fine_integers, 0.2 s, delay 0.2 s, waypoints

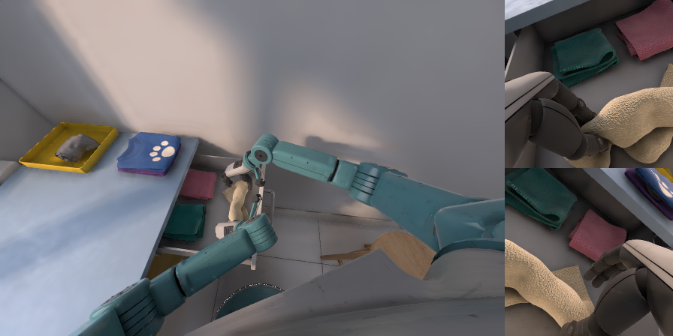R 523 -98 649, -10 -6 -99, 57 82 -10, 62, tips 15 8 124, 21 85 126, 4 85 125. L 389 -32 617, 28 -23 -93, -25 -96 16, 6, tips 16 -30 126, 23 -50 126, 5 -51 127. Base. Head -20 54. Camera 181 -25 1247, 55 -20 -81, -34 -94 0
52263,-9780,64935,-9179,-29242,1313,6238,1488,797,12439,2096,8526,12563,415,8544,12512,38896,-3191,61740,28898,-3295,4608,564,1553,-2985,12574,2266,-4996,12559,450,-5103,12653,0,0,0,-3507,9508

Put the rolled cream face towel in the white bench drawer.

52125,-10156,62335,-9194,-29302,1180,6297,1505,787,12430,2092,8546,12563,409,8581,12574,38911,-3183,61770,28850,-3360,4542,0,1614,-4801,12069,2042,-3966,12177,477,-4450,12339,0,1,1,-3412,9451
